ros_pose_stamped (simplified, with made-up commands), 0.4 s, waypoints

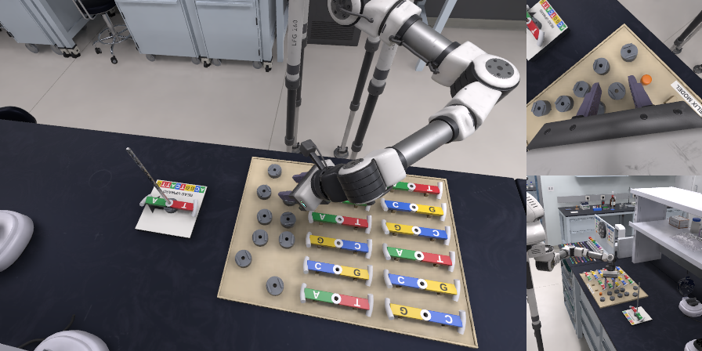R 669 -104 76, -31 -56 -76, -88 48 0, 49. Base. Camera 1009 -79 668, -52 -14 -84, -17 98 -6
pose: {position: {x: 0.6693, y: -0.1040, z: 0.0758}, orientation: {x: 0.478, y: -0.808, z: 0.174, w: 0.296}}
gripper: {position: 0.0488}
base: {forward: 0.0000, left: 0.0000, turn_left: 0.000}

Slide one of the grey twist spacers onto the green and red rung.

pose: {position: {x: 0.6720, y: -0.1042, z: 0.0297}, orientation: {x: 0.477, y: -0.809, z: 0.174, w: 0.296}}
